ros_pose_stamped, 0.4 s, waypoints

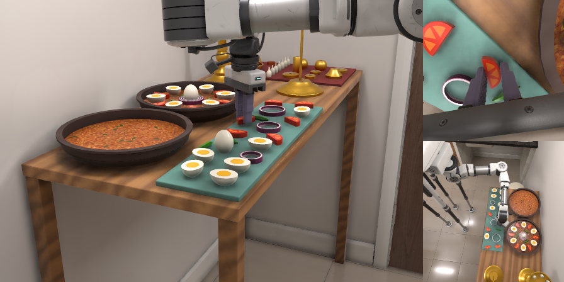R 664 -203 33, 0 1 -100, 89 -45 0, 21. Base. Camera 75 839 411, 52 -78 -35, -84 -54 -2
pose: {position: {x: 0.6644, y: -0.2033, z: 0.0333}, orientation: {x: -0.850, y: -0.526, z: -0.002, w: 0.002}}
gripper: {position: 0.0211}
base: {forward: 0.0000, left: 0.0000, turn_left: 0.000}

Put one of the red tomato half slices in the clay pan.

pose: {position: {x: 0.6863, y: -0.1735, z: 0.0837}, orientation: {x: -0.846, y: -0.533, z: -0.002, w: 0.002}}
gripper: {position: 0.0201}
